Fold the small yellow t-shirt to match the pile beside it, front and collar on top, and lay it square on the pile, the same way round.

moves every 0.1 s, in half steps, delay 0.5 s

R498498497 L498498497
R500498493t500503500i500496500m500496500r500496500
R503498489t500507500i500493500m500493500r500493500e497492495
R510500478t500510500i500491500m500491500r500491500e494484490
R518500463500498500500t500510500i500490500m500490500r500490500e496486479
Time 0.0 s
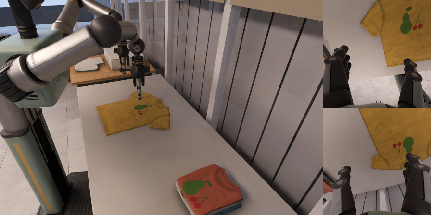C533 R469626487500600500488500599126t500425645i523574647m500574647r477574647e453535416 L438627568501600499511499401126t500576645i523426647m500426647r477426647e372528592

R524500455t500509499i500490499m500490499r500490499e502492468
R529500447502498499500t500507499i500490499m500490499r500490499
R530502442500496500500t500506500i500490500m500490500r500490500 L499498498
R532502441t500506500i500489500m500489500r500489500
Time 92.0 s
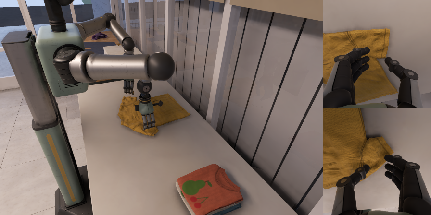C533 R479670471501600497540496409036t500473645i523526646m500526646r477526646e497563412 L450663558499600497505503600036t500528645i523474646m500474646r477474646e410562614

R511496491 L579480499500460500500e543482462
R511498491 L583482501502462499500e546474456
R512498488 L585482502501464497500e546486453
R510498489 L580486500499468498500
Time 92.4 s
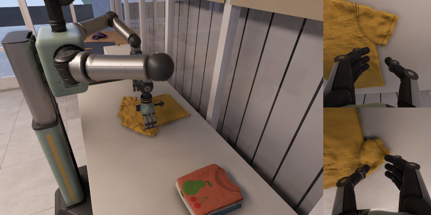C533 R481670470501600497540496409036t500473645i523526646m500526646r477526646e496562410 L463658558500600497479503598036t500528645i523474646m500474646r477474646e416559610

R507498493 L567490501500472500500
R504498495 L548492501502480499500
R502498496 L529494501501488497500
L513496502501494497500
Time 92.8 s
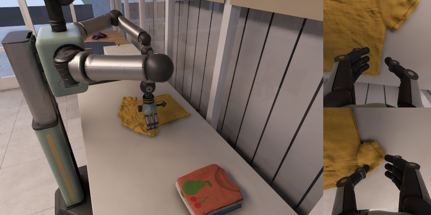C533 R483669468501600497540496409036t500473645i523526646m500526646r477526646e495562407 L481655557501600497451503587036t500528645i523474646m500474646r477474646e425556601

hold
L498498501500500500500
hold
L497500499
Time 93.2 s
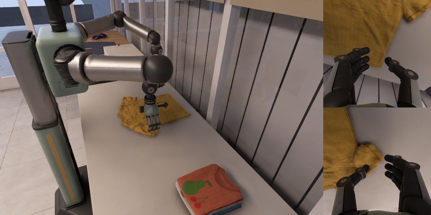C533 R485669466501600497540497409036t500473645i523526646m500526646r477526646e494562405 L493653557501600497438503578036t500528645i523474646m500474646r477474646e431557595

R498500501
R499498506500498500500 B501500498
R499498510 B501500495
R500498512502496499500 B500500492
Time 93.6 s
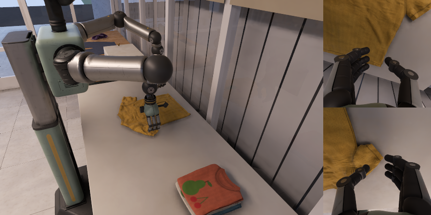C533 R485669466501600497540496409036t500473645i523526646m500526646r477526646e494562405 L494653557501600497437503578036t500528645i523474646m500474646r477474646e431557594

R499500514502496499500 B499500490
R499498517500496500500 B500500488
R500498523500494500500 B500500486
R501498528500492500500 B500500484
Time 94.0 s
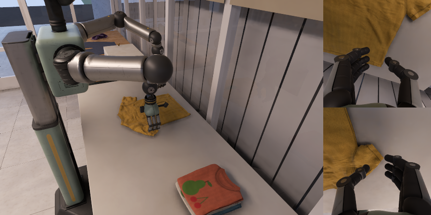C533 R486669467501600497541496409036t500473645i523526646m500526646r477526646e494562406 L494653557501600497438503578036t500528645i523474646m500474646r477474646e432557594

R502498529500492500500 B500500482
R502498529500494500500 B500500481
R500498531500492500500 B500500480
R500498535500492500500 B500500478
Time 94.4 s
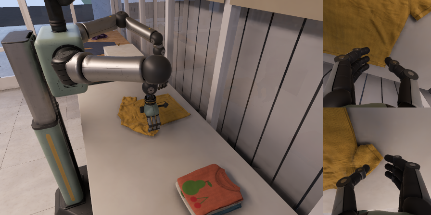C533 R485669466501600497541497409036t500473645i523526646m500526646r477526646e493562405 L497653552501600497441503580036t500528645i523474646m500474646r477474646e436557592

R501498537500492500500e510494543 B500500477
R501500537500490500500 B500500477
R501498537502490499500 B500500477
R501498537502490499500 B500500476
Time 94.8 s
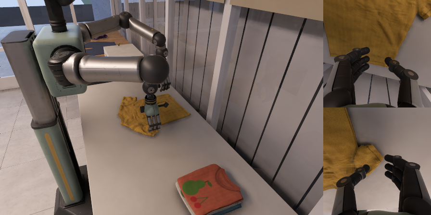C533 R485669466501600497541497409036t500473645i523526646m500526646r477526646e491562405 L501653545501600497445503584036t500528645i523474646m500474646r477474646e443557588

R501498537500490500500 B500500477
R500498535500492500500 B500500478
R502498534500492500500 B500500478
R501498532500492500500 B500500479
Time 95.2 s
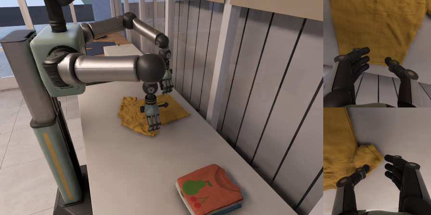C533 R485669467501600497541497409036t500473645i523526646m500526646r477526646e488561405 L505653536501600497451503587036t500528645i523474646m500474646r477474646e450557583

R500498531500492500500 B500500481
R501498528502492499500 B500500482
R501498525501494497500 B500500484
R500500523499494498500 B500500485
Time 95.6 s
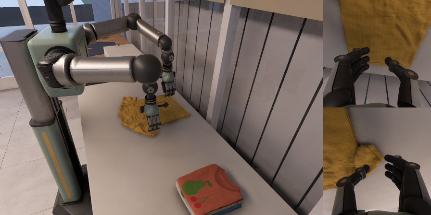C533 R485669466501600497541497409036t500473645i523526646m500526646r477526646e484561405 L509653526501600497458503591036t500528645i523474646m500474646r477474646e457557577

R500500519500496500500 B500500488
R499498514500496500500 B500500490
R499498510 B500500492
R500498507500498500500 B500500495
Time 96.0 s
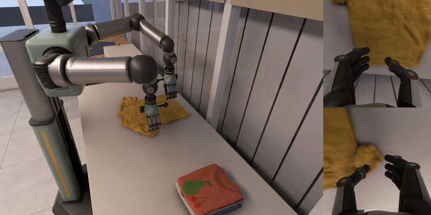C533 R485669466502600497541497409036t500473645i523526646m500526646r477526646e481562404 L511653519500600497463503593036t500528645i523474646m500474646r477474646e462557572

R498498504 B500500497
hold
hold
hold
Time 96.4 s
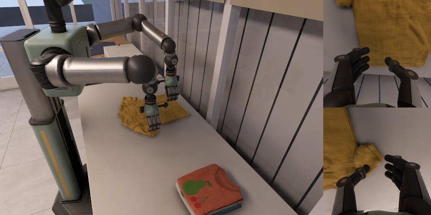C533 R485669466502600497540497409036t500473645i523526646m500526646r477526646e480562404 L512653514500600497466503594036t500528645i523474646m500474646r477474646e465557569

Rt500498500i500502500m500502500r500502500 L502502499t500502500i500498500m500498500r500498500
R498502501 L507508500
R498504501t500498500 L515516498500498500500
R497506502500498500500 L522524498500496500500
R497506502 L527528498500496500500
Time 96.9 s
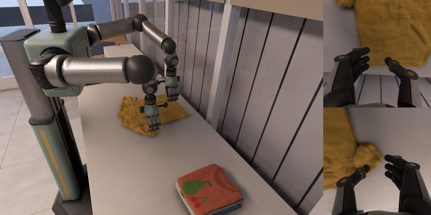C533 R485669466501600497541497409036t500473645i523526646m500526646r477526646e479562404 L513653514500600497466503594036t500528645i523474646m500474646r477474646e466557569

R497508502 L527530498501496497500
R497508502 L529530498501496497500
R497506502500498500500 L528530499500496500500
R497506502 L529528498500496500500
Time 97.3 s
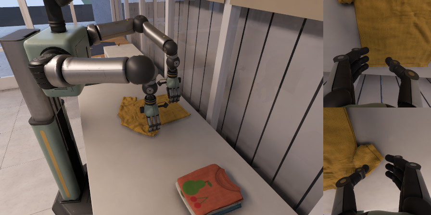C533 R485670466501600497541497409039t500471645i523528646m500528646r477528647e480563405 L516657513500600497465503594039t500529645i523472646m500472646r477472646e467559566

R497508502 L528530497501494497500
R497508502 L528530497
R497506502502498499500 L528528499500496500500
R497506502 L527526498500496500500
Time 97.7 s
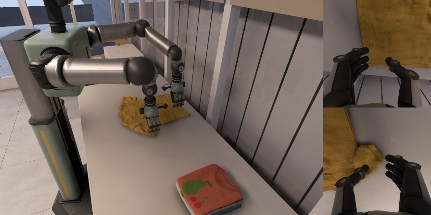C533 R485672467501600497542497409040t500471645i523528646m500528646r477528647e480564405 L523664513500600497462503592039t500530645i523472646m500472646r477472646e469564560

R497506502 L524526497501496497500
R497504502 L518518498
R498502501 L510510501
L503502501500498500500
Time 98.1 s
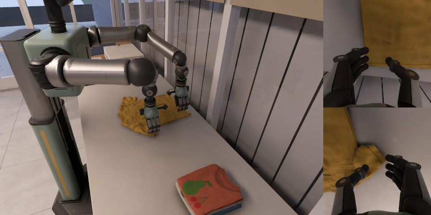C533 R485674468501600498543497410040t500471645i523528646m500528646r477528647e480565406 L530670512501600497459503591039t500530645i523472646m500472646r477472646e471570553

hold
hold
hold
hold
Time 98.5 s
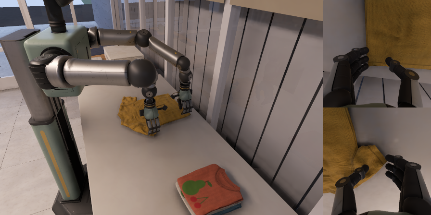C533 R485675468502600498543497410040t500471645i523528646m500528646r477528647e480566406 L534675512501600498457503590039t500530645i523472646m500472646r477472646e472574547

R496504505 L497504502
R494510506 L498510504
R494512506 L498514504
R497512507 L498512501
R495512508 L498512501
R494512506 L499510503
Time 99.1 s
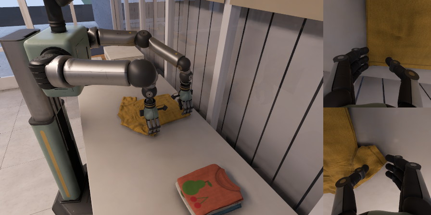C533 R485675468502600498543497410040t500471645i523528646m500528646r477528647e480566407 L534675512501600498456503590039t500530645i523472646m500472646r477472646e472575546

hold
R498500501 L496500500
hold
hold
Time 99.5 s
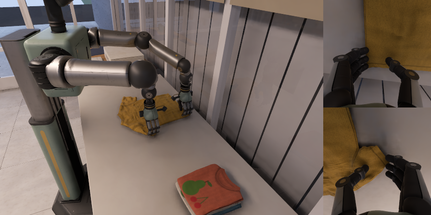C533 R484678469502600498543497410040t500471645i523528646m500528646r477528647e481569408 L535678512501600498456503590039t500530645i523472646m500472646r477472646e472577545

hold
hold
R498500501
R497502499 L497502499
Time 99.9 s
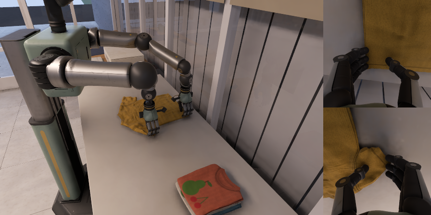C533 R484680470502600498543497410040t500471645i523528646m500528646r477528647e481569409 L535680513501600498456503590039t500530645i523472646m500472646r477472646e472578545

R497502499
R497502499 L496502500
R498504501 L497502502
L497504502
R497502499t500499500
L498504501
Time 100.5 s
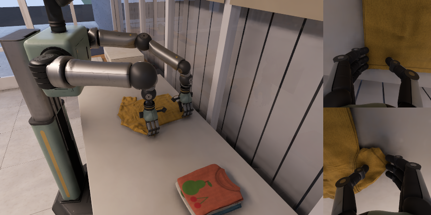C533 R484680470502600498543497410040t500471645i523528646m500528646r477528647e481570409 L535680512501600498457503590039t500530645i523472646m500472646r477472646e472578545

hold
Rt500498500
hold
hold
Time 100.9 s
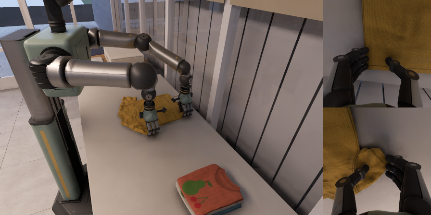C533 R484680470502600498543498410039t500471645i523528646m500528646r477528647e481570409 L535681512501600498456503590039t500529645i523472646m500472646r477472646e472578545

Rt500499500 L497502502t500498500i500502500m500502500r500502500
R497504502t500504500i500498500m500498500r500497500 L495504503t500496500
Rt500509498i500495499m500495499r500495499 L495504503t500491498i500505499m500504499r500504499
R496502505t500512497i500493499m500493499r500493499 L496502505t500487497i500506499m500506499r500506499
Rt500511497i500494499m500494499r500494499 L496502505t500488497i500506499m500506499r500506499
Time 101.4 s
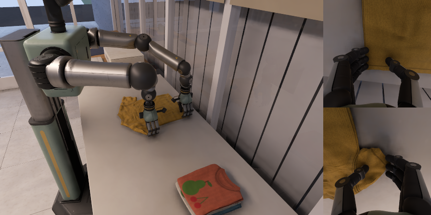C533 R484680470502600498543498410040t500471644i523528646m500528646r477528647e481570409 L535681512501600498456502590039t500529645i523472646m500472646r477472646e472579544

R497502502t500509498i500495499m500495499r500494499 L495502503t500491498i500506499m500506499r500506499
R495502503t500507499i500495499m500495499r500495499 L495500503t500493498i500505499m500506499r500505499
R495502503i500495499m500495499r500495499 L493500504t500495499i500505500r500505500
R498502504t500504500i500496500m500496500 L493502504t500496500i500504500m500504500r500504500
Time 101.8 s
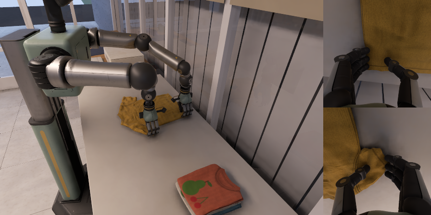C533 R483681471502600498543498410029t500477643i523524646m500524646r477524646e481570410 L535681513501600498456502590029t500522643i523476646m500476646r477475646e472579545

R498502504t500504500i500496500m500496500r500496500 L494502506t500496500i500504500m500504500r500504500
R498502504t500504500i500497500 Lt500496500i500504500m500504500r500504500
R498502504t500504500i500497500m500496500r500497500 L494502506i500504500m500504500
R497502502i500497500m500496500r500497500 L494504506t500496500i500504500m500504500r500504500
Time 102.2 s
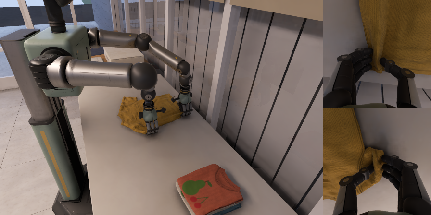C533 R483681472502600498543497410013t500487641i523517645m500518645r477517645e481571411 L534682514501600498456503590012t500513641i523483645m500483645r477482645e472579547

R497502502t500503500i500497500m500496500r500497500 L494504506t500496499
R498502504t500503500i500497500m500496500r500497500 L494504506t500496499i500503499m500504499r500503499
R496504505t500503499i500497499r500497499 L494504506t500496499i500504499m500505499r500503499
R496504505t500504499i500497499m500496499r500497499 L494504506
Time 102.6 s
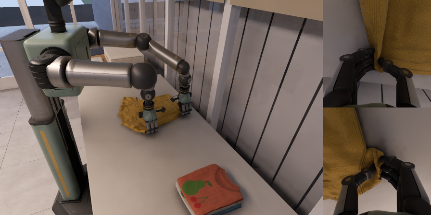C533 R482681472502600498543497410007t500490641i523514645m500515645r477514645e481571411 L534682515501600497456503590006t500510641i523487645m500486645r477486645e472578548

R496502505 L494504506r500502500
R496502505i500498500r500498500 L495504508t500497499i500502500r500502500
R496502505i500498500r500498500 L494504509t500496499m500505499
R496502505m500495499 Li500502500m500506499
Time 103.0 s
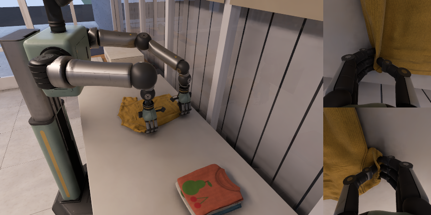C533 R482681473502600498543497410002t500493641i523511645m500512645r477511645e481571412 L534682515502600497456503590002t500507641i523490644m500487645r477489644e471578549

R498504504t500503499i500498500 Lr500502500
Rr500499500 Li500503500
R498502501 Lm500507499
Rm500494499r500499500 Lt500495498i500503499r500502500
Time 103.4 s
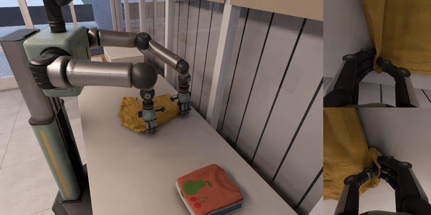C533 R482681474502600498543497410001t500494641i523509644m500512645r477508644e482571413 L533681516502600497457503590002t500507641i523491645m500487645r477491644e471578550

hold
Rt500504499i500499500r500499500 Lm500507498
hold
Rr500498500
Ri500499500
Rm500493499
Rt500504499i500498500
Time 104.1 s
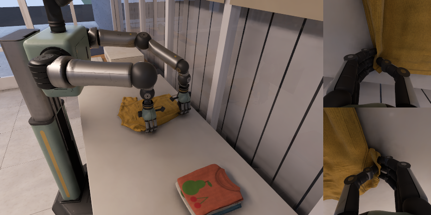C533 R482681474502600498543497410000t500495641i523507644m500512646r477506645e482571413 L533681516502600497456503590001t500507642i523493645m500488646r477493645e471578550

hold
Rt500505498m500493498r500499499
R499502503m500492498r500498500 L496504505
R498496504t500506498 L496502505
R498490504 L496500505
R496484505501498502500i500498499 L495498503t500494498
R494478506m500491497r500498499 L495494503
R494476509t500507497 L493490504503500501500
R492472514503500501500i500498500 L495488503i500503500m500508498r500502500
R490470518 L495488503503502501500i500503499
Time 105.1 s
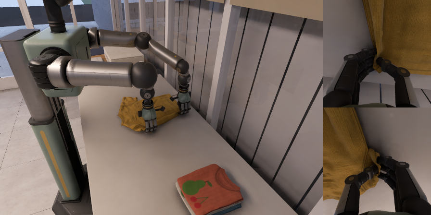C533 R481681474502600498543497410000t500494642i523505645m500512647r477505645e482571413 L533681516501600497456503590001t500507642i523493645m500488646r477493645e471578551

R488472522504502502500 L496488505504500502500t500494497r500502499
R484476528504500502500m500490497 L494488506504500502500t500493497i500503499m500509497r500502499
R486478530504500502500 L494488509504500502500
R482478532504500502500r500499500 L494490509504500502500
